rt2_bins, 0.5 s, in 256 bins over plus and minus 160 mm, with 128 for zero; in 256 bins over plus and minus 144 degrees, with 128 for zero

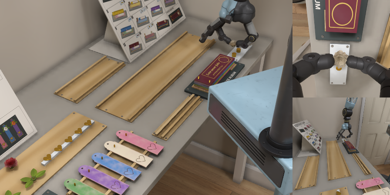R 577 -124 64, 2 1 -100, 84 54 2, 19, tips 0 -24 158, 30 105 171, 0 18 160, -30 105 171. Camera -551 719 853, 73 -33 -60, -41 -91 -1

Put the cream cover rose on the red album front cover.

0 101 170 121 127 129 128 249 128 128 128 128 128 128 128 128 128 128 128 128
